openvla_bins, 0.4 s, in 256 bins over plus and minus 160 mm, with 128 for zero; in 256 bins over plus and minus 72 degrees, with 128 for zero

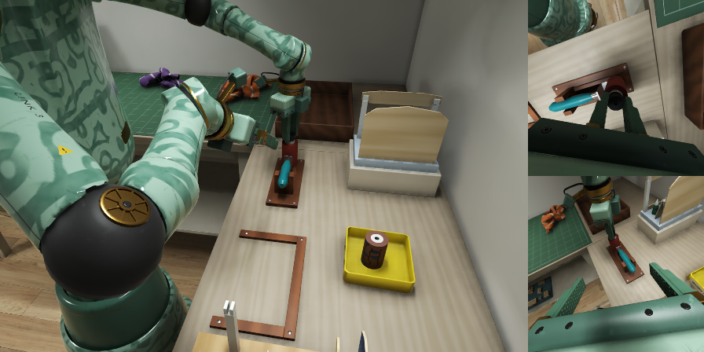R -34 -81 727, 38 10 92, 88 26 -39, 110. L 71 -114 949, 2 81 58, 66 -45 60, 25. Base. Camera 580, -2 -81 -58

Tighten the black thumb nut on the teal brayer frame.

128 128 128 128 128 128 255 127 128 128 128 128 128 92 128 128 128
